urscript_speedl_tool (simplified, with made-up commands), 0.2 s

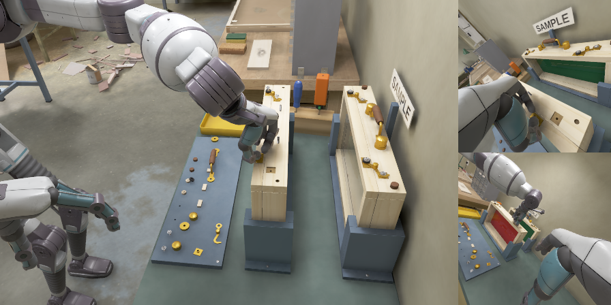R -281 437 360, 27 96 11, 90 -29 33, 119, tips 21 -14 152, 30 130 154, 6 130 155. L 37 532 663, -2 100 -2, -60 -3 -80, 3, tips 24 -42 133, 27 -75 136, 9 -55 92. Base. Camera 783, -4 62 79, 100 6 0

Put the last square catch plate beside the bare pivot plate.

right: speedl(in_tool([0.000, 0.000, 0.000, 0.00, 0.00, 0.00]), a=5)
right: rq_move(0)
right: set_thumb([0.000, 0.000, 0.000])
right: set_index([0.000, 0.000, 0.000])
right: set_middle([0.000, 0.000, 0.000])
left: speedl(in_tool([0.000, 0.001, -0.045, 0.00, 0.00, 0.00]), a=5)
left: rq_move(249)
left: set_thumb([0.000, 0.000, 0.000])
left: set_index([0.000, 0.000, 0.000])
left: set_middle([0.000, 0.000, 0.000])
set_base([0.000, 0.000, 0.00])
